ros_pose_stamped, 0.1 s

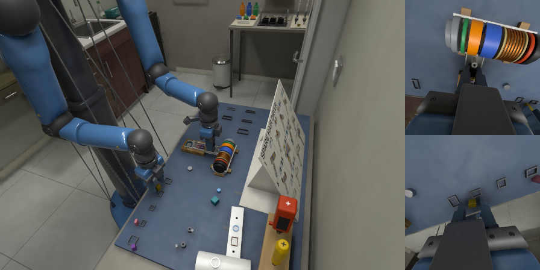R 310 -207 883, 1 0 -100, -22 -98 0, 36. L 443 29 891, 0 0 -100, -1 -100 0, 15. Base. Camera 691 -586 1566, -31 67 -68, 93 35 -8
right_pose: {position: {x: 0.3099, y: -0.2074, z: 0.8833}, orientation: {x: 0.994, y: -0.109, z: 0.003, w: 0.000}}
right_gripper: {position: 0.0363}
left_pose: {position: {x: 0.4427, y: 0.0293, z: 0.8907}, orientation: {x: -1.000, y: 0.005, z: 0.000, w: 0.001}}
left_gripper: {position: 0.0150}
base: {forward: 0.0000, left: 0.0000, turn_left: 0.000}

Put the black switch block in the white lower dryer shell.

right_pose: {position: {x: 0.3100, y: -0.2074, z: 0.8761}, orientation: {x: 0.994, y: -0.109, z: 0.004, w: 0.000}}
left_pose: {position: {x: 0.4428, y: 0.0293, z: 0.8907}, orientation: {x: -1.000, y: 0.005, z: 0.000, w: 0.001}}
left_gripper: {position: 0.0105}
